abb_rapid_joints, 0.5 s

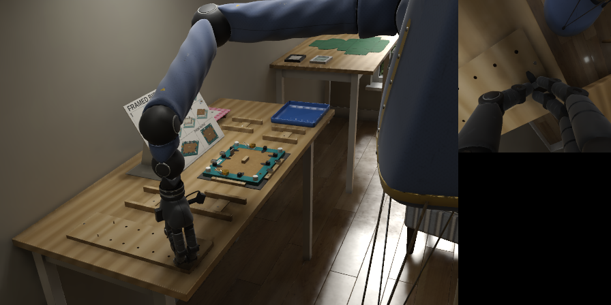R joints 87 6 -109 98 -71 -5 47, 640 147 34, -1 0 -100, -70 71 1, 1, tips 0 -14 176, 15 13 178, -15 6 176. Torso joints 819. Base. Camera 228 1042 773, 26 -87 -43, -96 -26 -6
MoveAbsJ [87.5,5.5,-109.5,97.5,-70.8,-4.7,46.8], vmax, fine, tool0;
g_MoveTo 0.7;
Set_thumb [0.0,-13.9,176.0];
Set_index [15.2,12.8,178.3];
Set_middle [-15.2,5.9,176.2];
Set_torso [819.2];
Set_base [0.0,0.0,0.0];

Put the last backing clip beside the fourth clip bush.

MoveAbsJ [90.0,6.5,-108.5,100.0,-71.6,-2.8,47.2], vmax, fine, tool0;
g_MoveTo 0.0;
Set_thumb [0.0,-9.2,174.3];
Set_index [15.2,6.7,176.4];
Set_middle [-15.2,6.1,176.3];
